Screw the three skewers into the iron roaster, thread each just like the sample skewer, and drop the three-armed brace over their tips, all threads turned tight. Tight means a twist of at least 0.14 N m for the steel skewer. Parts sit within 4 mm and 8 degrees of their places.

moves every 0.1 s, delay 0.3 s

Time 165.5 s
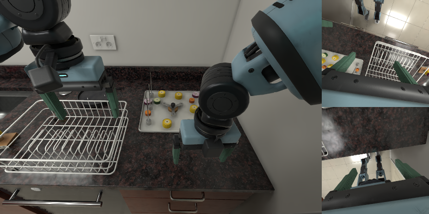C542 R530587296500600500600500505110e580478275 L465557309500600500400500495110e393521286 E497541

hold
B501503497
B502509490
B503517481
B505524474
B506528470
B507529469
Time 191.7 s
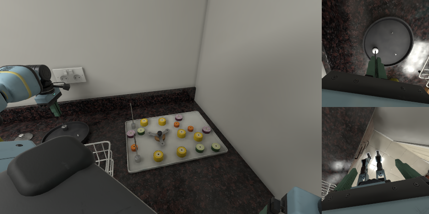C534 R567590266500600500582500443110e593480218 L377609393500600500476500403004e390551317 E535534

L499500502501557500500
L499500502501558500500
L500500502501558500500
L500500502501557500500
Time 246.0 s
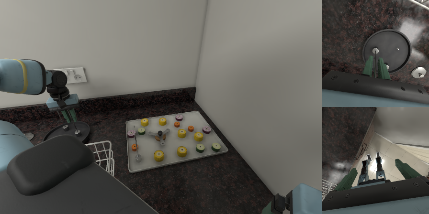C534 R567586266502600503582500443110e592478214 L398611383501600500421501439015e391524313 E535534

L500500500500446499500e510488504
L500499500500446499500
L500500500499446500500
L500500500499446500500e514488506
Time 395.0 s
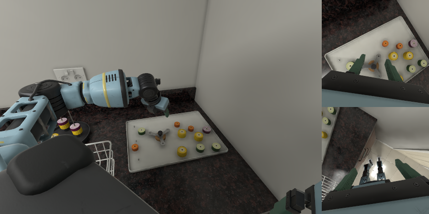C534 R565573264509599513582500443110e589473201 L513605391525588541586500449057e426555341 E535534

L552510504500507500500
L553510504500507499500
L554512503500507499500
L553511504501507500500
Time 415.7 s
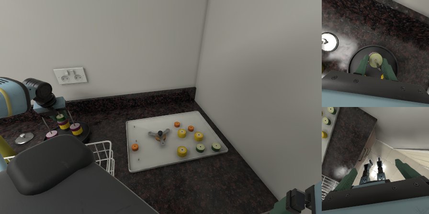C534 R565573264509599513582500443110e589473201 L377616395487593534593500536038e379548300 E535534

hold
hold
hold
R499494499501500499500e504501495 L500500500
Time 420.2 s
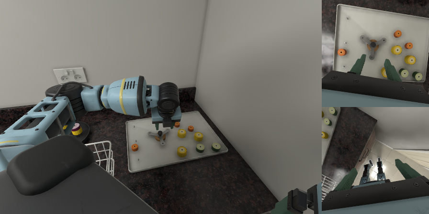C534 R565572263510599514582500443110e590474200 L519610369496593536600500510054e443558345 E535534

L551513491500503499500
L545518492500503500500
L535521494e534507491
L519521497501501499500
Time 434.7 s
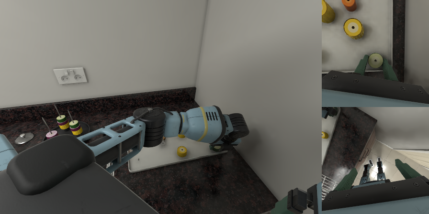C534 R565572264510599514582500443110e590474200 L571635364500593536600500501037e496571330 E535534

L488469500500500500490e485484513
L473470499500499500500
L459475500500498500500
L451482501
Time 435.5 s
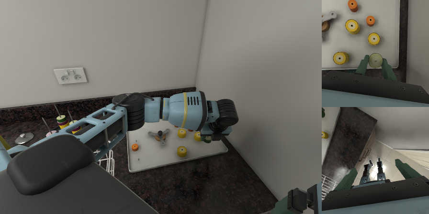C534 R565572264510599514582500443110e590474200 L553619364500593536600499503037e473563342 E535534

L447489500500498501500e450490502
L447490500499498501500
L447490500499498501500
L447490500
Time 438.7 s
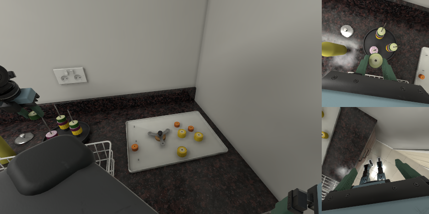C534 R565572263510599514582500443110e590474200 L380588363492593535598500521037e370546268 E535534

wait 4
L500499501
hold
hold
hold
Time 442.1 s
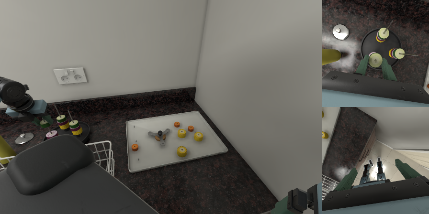C534 R565572263510599514582500443110e590474200 L378607371493594535598500521037e370548275 E535534

hold
hold
hold
hold
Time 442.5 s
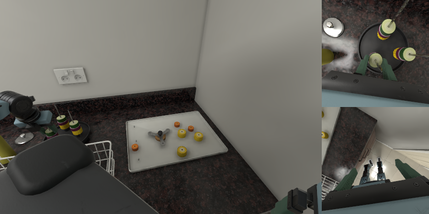C534 R565572264510599514582500443110e590474200 L378615371493593535598500521037e370549276 E535534

L500500501501500500513
hold
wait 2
L500492500
L500478500
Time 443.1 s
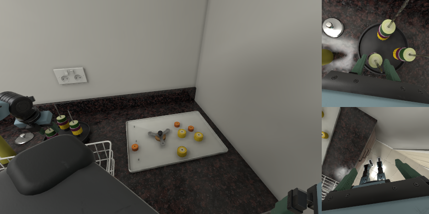C534 R565572264510599514582500443110e590474200 L378615371493593536598499521050e371549276 E535534

L500463499
L500453499e500496497
L500449500e500498500
L503451500e500496504
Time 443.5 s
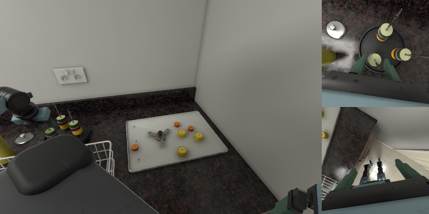C534 R565572264510599514582500443110e590474200 L378606371493593536598499521050e370547275 E535534

L512463499500503501500e501496505
L526483498499507501500
L539501498499509500500
L547512497500511500500
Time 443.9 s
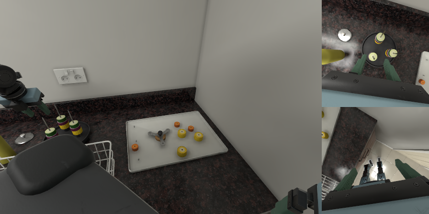C534 R565572263510599514582500443110e590474200 L382585370493593536598500518050e370546275 E535534

L551518497500512500500
L551519496500512500500e502503512
L551519496500512499500e503504515
L551519497500512499500e504503518
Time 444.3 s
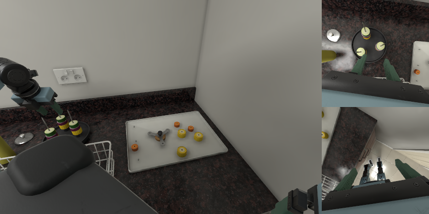C534 R565572263510599514582500443110e590474200 L400589369498593536600500504050e371545278 E535534

L551520496500512500500e506502522
L552519496500513500500
L552518496500513499500
L551518497500512499500
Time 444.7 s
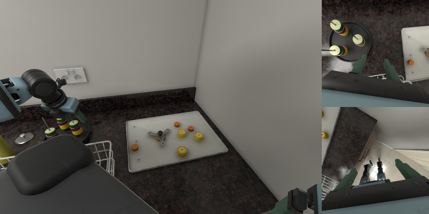C534 R565572263510599514582500443110e590474200 L423598368505593536599500486050e373547286 E535534

L551519496500512500500
L551519496500512500500
L551518497500512500500
L550518497500512500500
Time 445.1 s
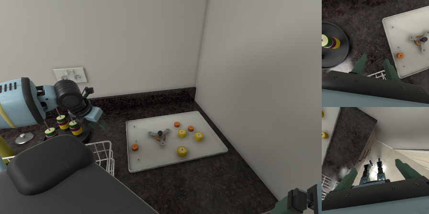C534 R565572263510599514582500443110e590474200 L448607366512593534594500465050e378547299 E535534

L547521497500511499500
L539525497500510499500
L527525498500507500500
L513521499
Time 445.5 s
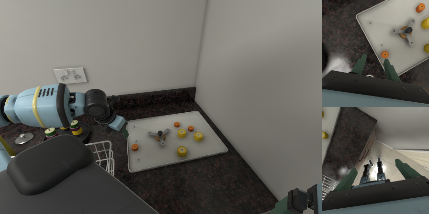C534 R565572263510599514582500443110e590474200 L467615364518593532587500451050e388551315 E535534

L503514500
L500506499
hold
L500500500
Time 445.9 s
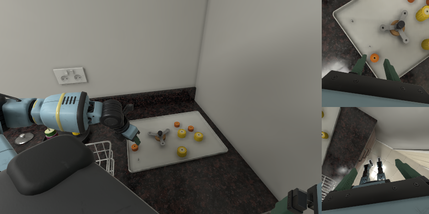C534 R565572263510599514582500443110e590474200 L475624364519593530584500446050e393553321 E535534

hold
hold
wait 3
L499501499
L499502499
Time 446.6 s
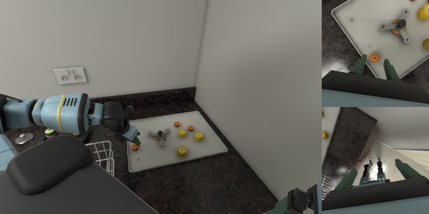C534 R565572263510599514582500443110e590474200 L475624364519593531584500446050e393554321 E535534

L499502499
hold
hold
L501512500500500500491
L501524500
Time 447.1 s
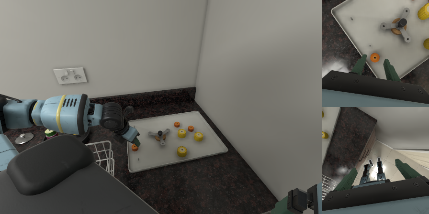C534 R565572263510599514582500443110e590474200 L474625363519593531584500446050e393554320 E535534

L500525500
L500518501
L500509500
hold
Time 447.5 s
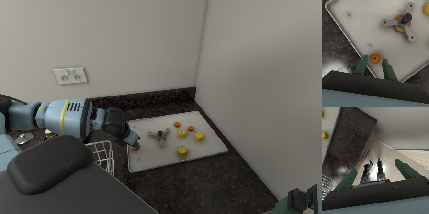C534 R565572263510599514582500443110e590474200 L474634363519593531584500446041e395555322 E535534

hold
hold
hold
L500500500500500500460
hold
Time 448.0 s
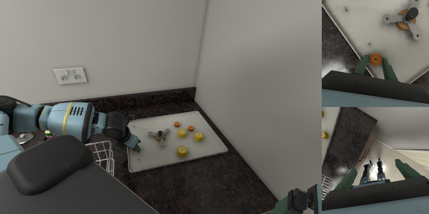C534 R565572263510599514582500443110e590474200 L474635363519593531584500446041e395556322 E535534

hold
hold
L500492501
L499479501
L491468502500498500500
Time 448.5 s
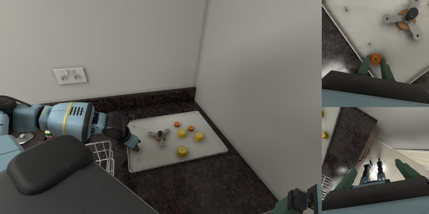C534 R565572263510599514582500443110e590474200 L474635363519593530584500446029e395556322 E535534

L479463505500495500500
L467465508499492500500
L459471510499489500500
L455475512500488500500e479493472
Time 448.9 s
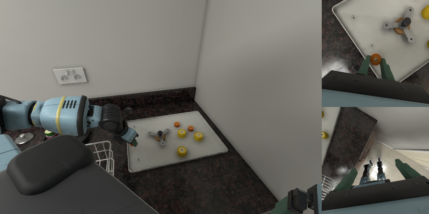C534 R565572263510599514582500443110e590474200 L468621365518593532587500450029e391552318 E535534

Re500500500 L455475512500489500500e482496472
L455475512500488500500e484497474
L454475512500488501500
L455476512500488501500
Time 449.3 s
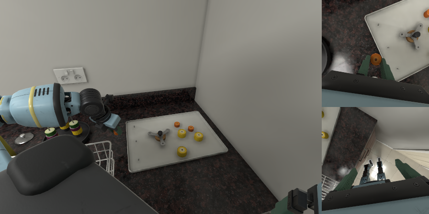C534 R565572263510599514582500443110e590474200 L448609370513593534594499466029e381549305 E535534

L455477512500488500500
L454477512500488500500
L453477512500488500500e494501487
L453479512500488501500e496502490
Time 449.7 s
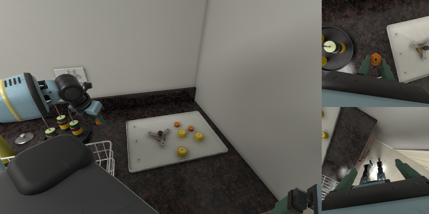C534 R565572264510599514582500443110e590474200 L431600375507593535598499481029e377547296 E535534

L452481513500488501500e497501493
L452482513500488500500
L451484513501488500500
L451488513501488501500
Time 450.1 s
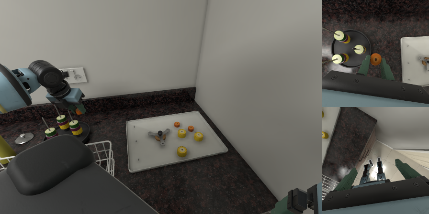C534 R565572263510599514582500443110e590474200 L410591380500593536600500499029e375547292 E535534

L451490513500488501500
L458496512500490501500
L468503509500493501500e501503504
L479509506500495500500
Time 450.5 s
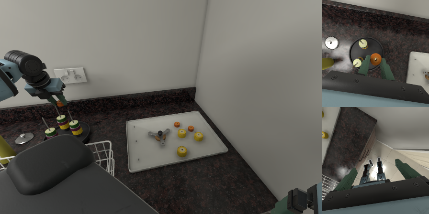C534 R565572264510599514582500443110e590474200 L389585386494593535598499518029e375546292 E535534

L490514503
L497513501
hold
hold
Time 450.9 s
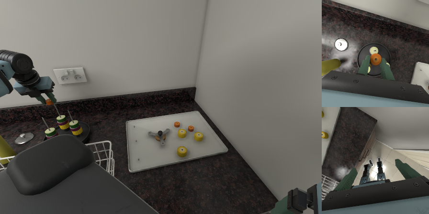C534 R565572264510599514582500443110e590474200 L378589388491594534597500525029e375547293 E535534

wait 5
L501499501
hold
L501499500
hold
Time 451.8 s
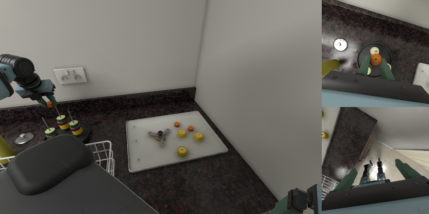C534 R565572264510599514582500443110e590474200 L379590389491593535597500525029e375547293 E535534

hold
L497502509
L495505516
L497509514
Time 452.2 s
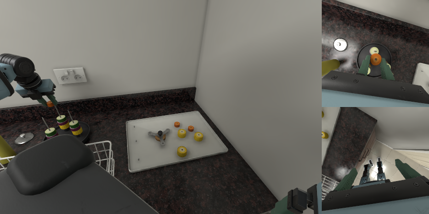C534 R565572264510599514582500443110e590474200 L379589389491593535597500525029e375547293 E535534

L499512506
L499518501
L499525499
L500535499
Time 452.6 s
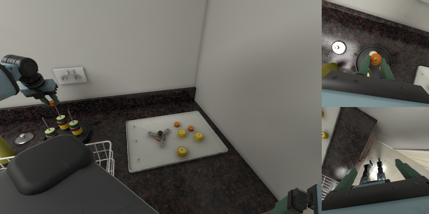C534 R565572264510599514582500443110e590474200 L378593393491594534597500525029e377547297 E535534

L501539500
L501532500
L500520499
L500509499
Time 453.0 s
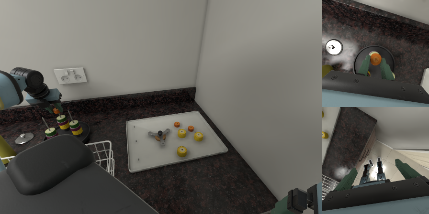C534 R565572264510599514582500443110e590474200 L377609394491593535597500525029e377548297 E535534

hold
hold
hold
hold
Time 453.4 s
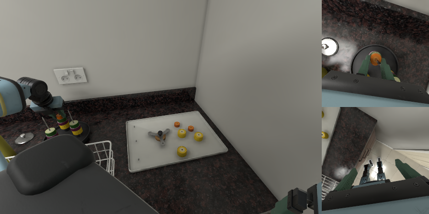C534 R565572264510599514582500443110e590474201 L377612394491593535597500525029e377548298 E535534

R499494499501500499500e505502495 L500500500500500500500
Re505502495
hold
hold
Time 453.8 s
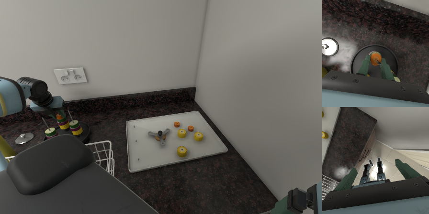C534 R565571263511598514582500443110e590474199 L377611393491593535597500525029e377548297 E535534

L500501500500500500516
hold
hold
hold
L500498500
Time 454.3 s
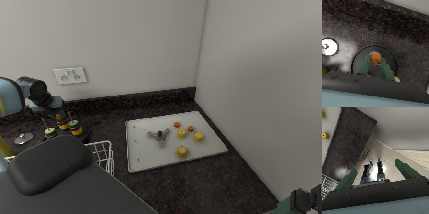C534 R565570263511598515582500443110e591474199 L377611393491593535597500525038e377548297 E535534

L500486500
L500475500
L500463499
L500453500
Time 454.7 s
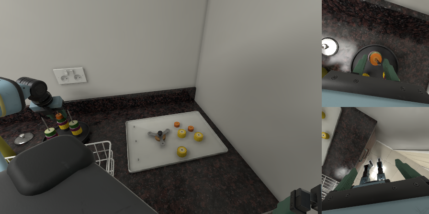C534 R565570263511598515582500443110e591474199 L377611393491593535597500525045e377547297 E535534

L505452500
L512459501
L527476503499501500500
L542495504499503500500
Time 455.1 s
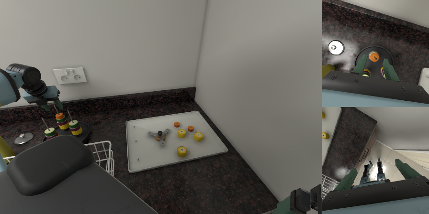C534 R565570263511598515582500443110e591474199 L378591393491593536597500525045e377546296 E535534

L551508504500503500500
L553512504500503500500
L553513504500503500500
L553513504500503500500
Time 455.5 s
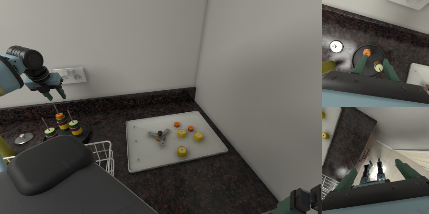C534 R565570263511598515582499443110e591474199 L391585394492593535597500523045e379546301 E535534

L552513504500503500500
L553512504499503499500
L553512504499503499500
L553512504500503500500
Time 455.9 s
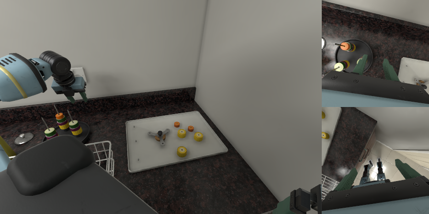C534 R565570263511598515582499443110e591474199 L415591396493593536598500519045e384547309 E535534

L553512504501503500500
L553512504500503500500e525505525
L552513504500503500500e528504526
L553511505500503500500
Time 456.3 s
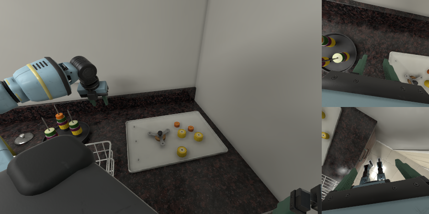C534 R565570263511598515582499443110e591474199 L441597398495593536599500514045e392550320 E535534

L553514504500503500500
L553512504500503499500
L552512504500503500500
L553512504500503500500
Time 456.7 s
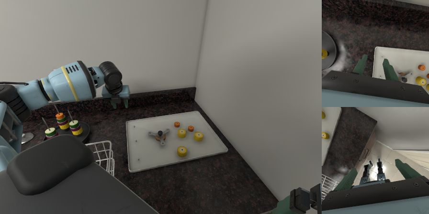C534 R565570263511598515582499443110e591474199 L465602400497593536600500509045e406553331 E535534

L553513504500503500500
L553512505500503500500e542505515
L552512505501503500500e544504513
L552511504501503499500e545505510
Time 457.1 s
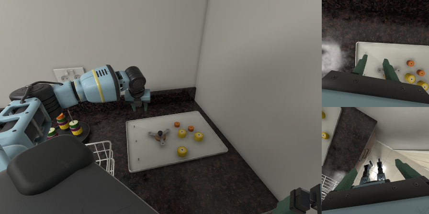C534 R565570263511598515582499443110e591474199 L485607401498593536600500505045e423557340 E535534

L553512504500503499500
L553513504500503500500
L547518503500503500500
L540522503500503500500
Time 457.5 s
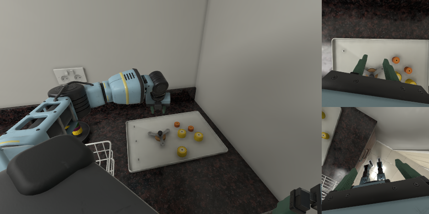C534 R565570263511598515582499443110e591474199 L511613404500593536600500500045e444559345 E535534

L525522503
L510519501
L501512501
hold
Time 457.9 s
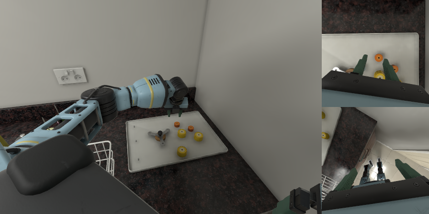C534 R565570263511598515582500443110e591474199 L528621405501594535600500497045e462563344 E535534

L500500500
hold
hold
hold
